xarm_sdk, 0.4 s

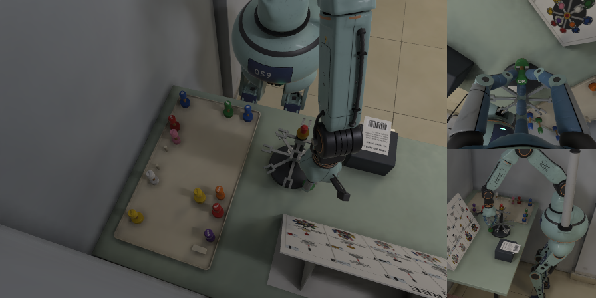R 414 203 874, -6 -2 -100, 24 -97 0, 17, tips 0 -16 146, 15 8 146, -15 8 146. Base. Camera 770 129 1677, -41 -20 -89, -32 95 -7
arm.set_servo_cartesian([414.1, 203.3, 874.1, 179.8, 3.6, 13.9])
arm.set_gripper_position(103)
arm.move_thumb(0.0, -16.0, 146.4)
arm.move_index(14.8, 8.5, 146.2)
arm.move_middle(-14.5, 8.5, 145.8)
base.move(0.0, 0.0, 0.0)

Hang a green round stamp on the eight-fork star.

arm.set_servo_cartesian([414.1, 203.2, 874.1, 179.8, 3.6, 13.9])
arm.set_gripper_position(98)
arm.move_thumb(0.0, -17.1, 145.9)
arm.move_index(15.3, 9.0, 146.2)
arm.move_middle(-15.1, 9.0, 145.9)
